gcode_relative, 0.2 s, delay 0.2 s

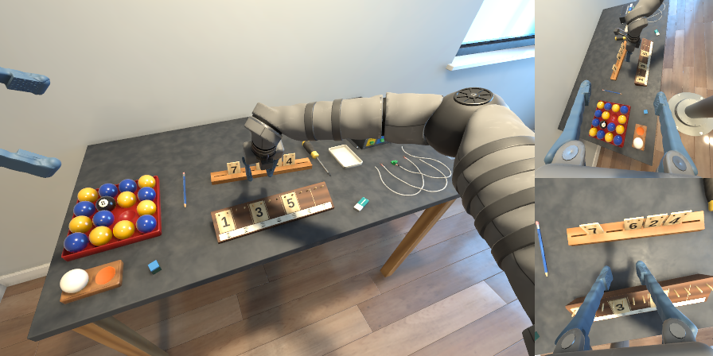R 642 8 107, 38 9 -92, 25 -97 1, 48. L 389 295 442, 55 -50 -67, -84 -36 -41, 124. Camera 102 -2 610, 72 -2 -70, -3 -100 0

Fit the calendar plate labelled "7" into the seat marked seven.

T1 G91 G1 X22.1 Y27.7 Z-8.9 A1.9 B-6.9 C-1.0 S48.1
